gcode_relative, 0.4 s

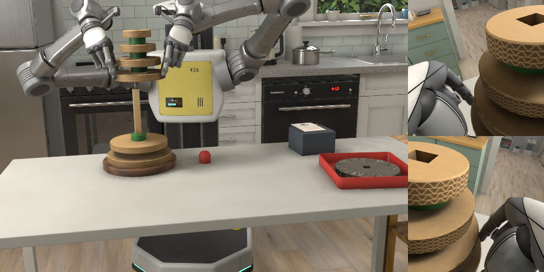R 593 -146 1076, -5 39 -92, 99 13 0, 47, tips 11 7 134, 14 94 135, 7 47 74, -11 44 66. L 569 -11 1075, 9 -39 -92, -97 -23 0, 47, tips 11 -7 134, 15 -94 135, 7 -47 74, -11 -45 66. Base. Camera 1947 223 1240, -96 -8 -25, -8 100 -2

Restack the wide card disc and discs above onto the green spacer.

T1 G91 G1 X-12.0 Y-15.4 Z-20.9 A0.1 B0.0 C0.9 S43.4
T2 G91 G1 X-14.2 Y-15.8 Z-21.3 A-0.3 B0.0 C0.5 S31.9
